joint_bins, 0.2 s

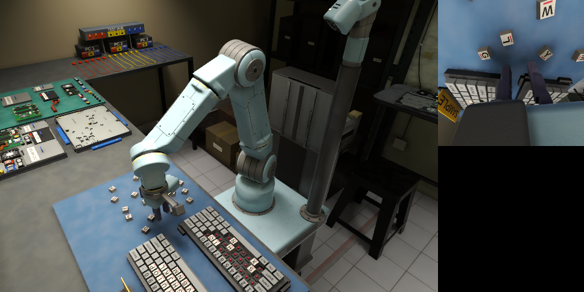R joints -17 13 -18 119 -10 58 49, 452 14 901, -1 0 -100, -93 -37 1, 24. Torso joints 376. Camera 672 555 1508, -52 -65 -56, -78 62 1

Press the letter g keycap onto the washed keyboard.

121 132 120 124 131 130 124 85 128
